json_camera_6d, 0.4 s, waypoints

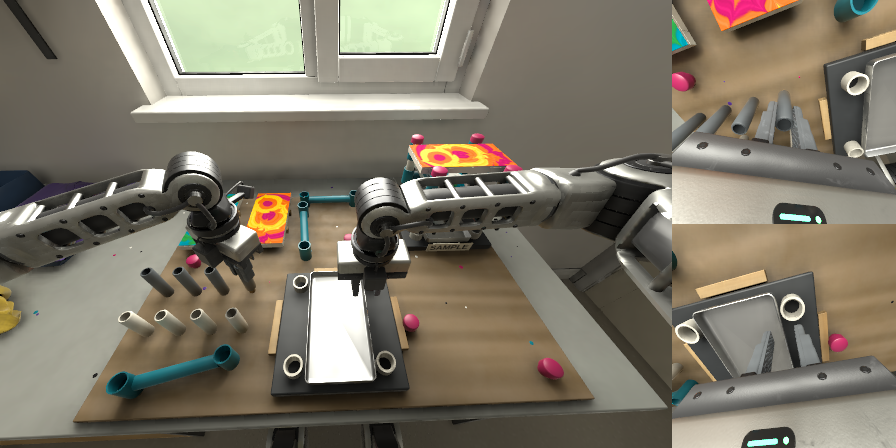R 59 126 435, 1 70 71, 100 -3 1, 30. L -183 93 439, 0 71 71, 88 33 -33, 21. Base. Head -2 45. Camera 465, 0 -71 -71
{"right": {"position": [0.059, 0.126, 0.435], "rotation": [-0.029, -0.714, 0.699, 1.000, -0.027, 0.013], "gripper": 0.030}, "left": {"position": [-0.183, 0.093, 0.439], "rotation": [0.468, -0.623, 0.626, 0.884, 0.331, -0.332], "gripper": 0.021}, "base": [0.000, 0.000, 0.000], "head": [-0.037, 0.784]}

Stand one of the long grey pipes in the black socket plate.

{"right": {"position": [0.119, 0.090, 0.400], "rotation": [-0.037, -0.714, 0.699, 0.999, -0.027, 0.024], "gripper": 0.030}, "left": {"position": [-0.143, 0.057, 0.404], "rotation": [0.463, -0.625, 0.628, 0.886, 0.329, -0.327], "gripper": 0.000}, "base": [0.000, 0.000, 0.000], "head": [-0.038, 0.784]}
